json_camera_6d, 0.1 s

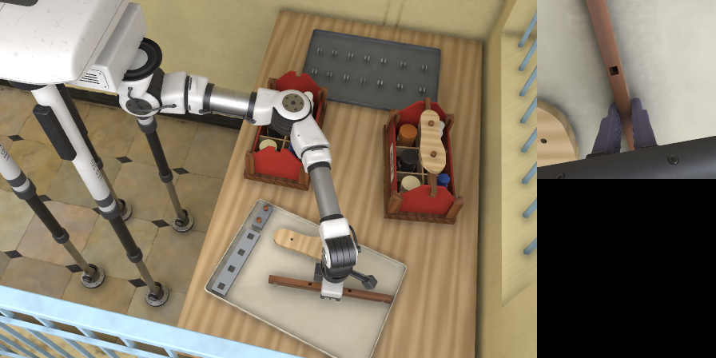R 154 276 1306, 0 53 85, -17 84 -52, 14. Base. Camera 1279, 0 -52 -85
{"arm": {"position": [0.154, 0.276, 1.306], "rotation": [0.985, 0.147, -0.092, -0.174, 0.838, -0.517], "gripper": 0.014}, "base": [0.000, 0.000, 0.000]}

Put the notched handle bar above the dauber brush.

{"arm": {"position": [0.153, 0.267, 1.295], "rotation": [0.984, 0.151, -0.094, -0.178, 0.837, -0.517], "gripper": 0.000}, "base": [0.000, 0.000, 0.000]}
